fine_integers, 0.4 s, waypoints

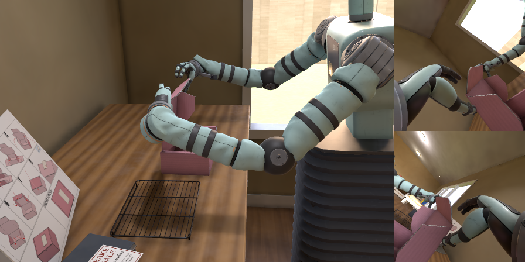R 573 -133 1030, 18 82 -54, 12 53 84, 66, tips 13 0 105, 18 78 106, 3 79 105. L 577 124 1031, 16 -82 -55, -11 53 -84, 66, tips 13 0 105, 18 -79 105, 3 -78 106. Base. Camera 327 1194 1378, 14 -92 -37, -99 -14 -3
57275,-13322,102984,2976,26580,14443,6565,1292,12,10475,1805,7794,10560,324,7881,10538,57650,12414,103072,-2621,26700,-14484,6557,1256,-27,10477,1765,-7865,10528,313,-7823,10581,0,0,0

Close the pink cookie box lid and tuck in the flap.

56150,-10104,100752,2973,26602,14387,6565,1297,-11,10472,1805,7722,10557,276,7893,10464,56514,9364,100800,-2638,26665,-14537,6640,1346,6,10510,1796,-7888,10570,294,-7898,10533,13,43,1
